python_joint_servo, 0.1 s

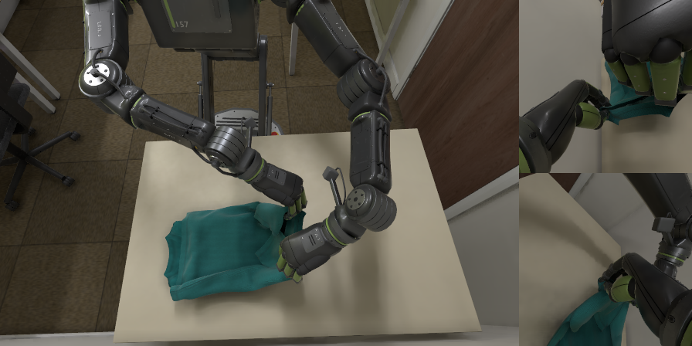R joints 82 -9 -88 58 83 -42 -20, 522 242 127, 23 10 -97, 11 99 13, 0, tips 10 53 118, 20 56 125, 2 60 127, -13 52 122, -27 53 109. L joints 70 36 -53 51 97 -69 -69, 650 263 124, 21 -5 -98, -35 93 -12, 0, tips 13 -47 121, 22 -58 125, 3 -59 125, -13 -54 122, -28 -55 109. Torso joints 352. Base. Camera 759 220 780, -43 -7 -90, -7 100 -4
right.servo_j([1.433, -0.163, -1.543, 1.019, 1.456, -0.738, -0.347])
right.gripper.move(0.000)
right.move_thumb(0.010, 0.053, 0.118)
right.move_index(0.020, 0.056, 0.125)
right.move_middle(0.002, 0.060, 0.127)
right.move_ring(-0.013, 0.052, 0.122)
right.move_little(-0.027, 0.053, 0.109)
left.servo_j([1.215, 0.632, -0.930, 0.891, 1.698, -1.209, -1.207])
left.gripper.move(0.000)
left.move_thumb(0.013, -0.047, 0.121)
left.move_index(0.022, -0.058, 0.125)
left.move_middle(0.003, -0.059, 0.125)
left.move_ring(-0.013, -0.054, 0.122)
left.move_little(-0.028, -0.055, 0.109)
torso.move(0.352)
base.move(0.000, 0.000, 0.000)

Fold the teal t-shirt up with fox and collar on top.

right.servo_j([1.442, -0.165, -1.556, 1.016, 1.472, -0.730, -0.348])
right.move_thumb(0.021, 0.078, 0.101)
right.move_index(0.020, 0.034, 0.113)
right.move_middle(0.005, 0.044, 0.119)
right.move_ring(-0.013, 0.051, 0.122)
left.servo_j([1.220, 0.639, -0.945, 0.897, 1.711, -1.204, -1.205])
left.move_thumb(0.021, -0.080, 0.099)
left.move_index(0.020, -0.036, 0.115)
left.move_middle(0.004, -0.046, 0.119)
torso.move(0.331)
